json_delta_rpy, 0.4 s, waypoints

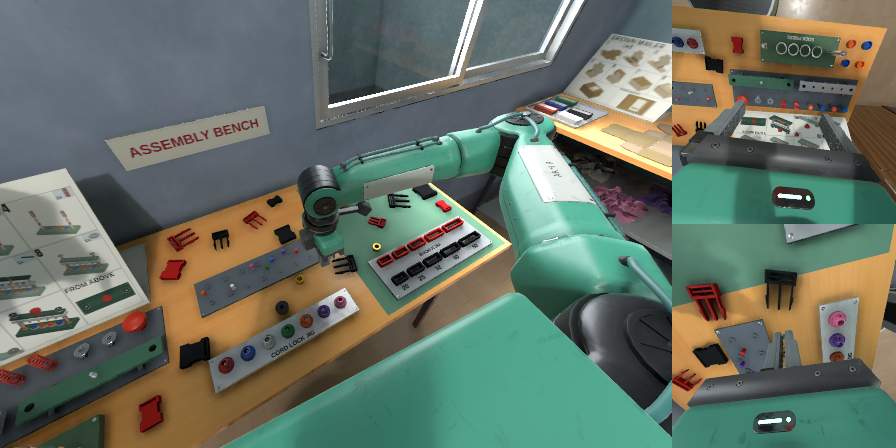R 454 -152 64, 0 0 -100, -100 -5 0, 5. L 386 401 286, -1 0 -100, 0 100 0, 110. Base. Camera 126 -32 566, 61 -28 -74, -42 -91 0

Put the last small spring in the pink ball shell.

{"right": {"position": {"x": -79.1, "y": -0.7, "z": -0.1}, "rotation": {"roll": 0.0, "pitch": 0.3, "yaw": 0.0}, "grip": 0.05}, "left": {"position": {"x": -0.3, "y": -0.2, "z": 0.3}, "rotation": {"roll": 0.1, "pitch": 0.0, "yaw": 0.0}}}
